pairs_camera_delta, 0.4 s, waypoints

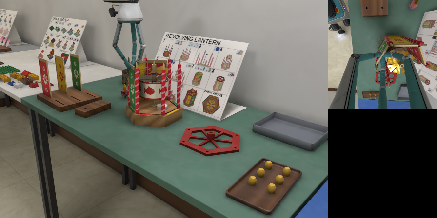R -109 -149 1060, 0 93 37, 93 -14 35, 0, tips 0 -8 199, 4 4 199, -4 4 198. Base. Camera 448, 1 -93 -36

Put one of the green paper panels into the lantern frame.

position x=+4 y=+5 z=+3 rotation rx=-0.4 ry=-0.4 rz=+0.5 grip=+25 thumb thumb_x=+0 thumb_y=+21 thumb_z=-9 index index_x=-22 index_y=-16 index_z=-13 middle middle_x=+22 middle_y=-16 middle_z=-12 | base forward=+0 left=+0 turn_left=+0.0
